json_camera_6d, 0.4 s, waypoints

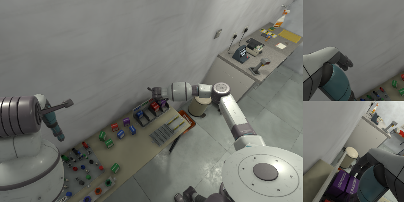R 105 0 1388, -6 58 81, 76 -50 41, 47, tips 21 23 153, 34 90 154, 9 91 154. L -356 74 544, -8 59 81, 63 66 -41, 119, tips 21 14 152, 30 -130 154, 6 -130 154. Base. Camera 1197, 8 -59 -81
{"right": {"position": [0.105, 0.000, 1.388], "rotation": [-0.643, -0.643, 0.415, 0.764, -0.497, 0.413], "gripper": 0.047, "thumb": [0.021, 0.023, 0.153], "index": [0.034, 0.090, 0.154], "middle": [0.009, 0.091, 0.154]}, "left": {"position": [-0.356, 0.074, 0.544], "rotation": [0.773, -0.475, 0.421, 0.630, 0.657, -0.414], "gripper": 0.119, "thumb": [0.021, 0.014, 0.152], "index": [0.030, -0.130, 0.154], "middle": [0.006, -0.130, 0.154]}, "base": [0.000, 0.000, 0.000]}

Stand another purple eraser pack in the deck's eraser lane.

{"right": {"position": [0.105, 0.001, 1.388], "rotation": [-0.643, -0.644, 0.415, 0.764, -0.496, 0.413], "gripper": 0.049, "thumb": [0.021, 0.022, 0.153], "index": [0.034, 0.091, 0.155], "middle": [0.009, 0.092, 0.154]}, "left": {"position": [-0.355, 0.074, 0.544], "rotation": [0.773, -0.475, 0.421, 0.630, 0.657, -0.414], "gripper": 0.119, "thumb": [0.021, 0.014, 0.152], "index": [0.030, -0.130, 0.154], "middle": [0.006, -0.130, 0.154]}, "base": [0.000, 0.000, 0.000]}
